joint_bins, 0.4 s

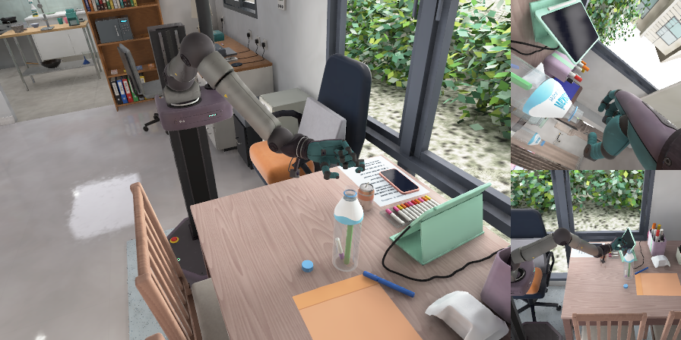R joints -7 65 25 76 -19 -43 -98, 782 300 298, 100 -9 -4, 9 100 2, 28, tips 16 17 106, 16 77 107, 6 43 74, -10 41 65, -22 40 59. Torso joints 744. Camera 1396 -120 780, -82 24 -53, 33 94 -8

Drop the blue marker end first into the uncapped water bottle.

132 81 139 172 167 163 131 74 128 128 128 128 128 128 128 128 128 128 128 128 127 127 128 128
